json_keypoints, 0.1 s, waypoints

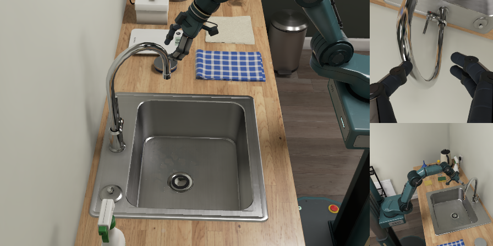R 658 15 1259, 54 4 -84, -29 94 -15, 47, tips 0 -31 122, 10 30 123, -10 30 123. Camera 608 1094 2031, 0 -71 -70, -100 -2 2
{"arm": {"points": [592.7, 10.8, 1360.1, 667.4, -16.1, 1264.1, 647.9, 46.8, 1254.4], "thumb": [0.0, -30.7, 122.0], "index": [9.7, 30.0, 122.8], "middle": [-9.7, 30.3, 123.4]}}

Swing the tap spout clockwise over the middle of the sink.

{"arm": {"points": [607.6, -36.5, 1360.8, 687.7, -55.4, 1267.2, 659.8, 5.0, 1255.5], "thumb": [0.0, -31.0, 122.7], "index": [9.7, 29.8, 123.7], "middle": [-9.7, 30.6, 124.2]}}
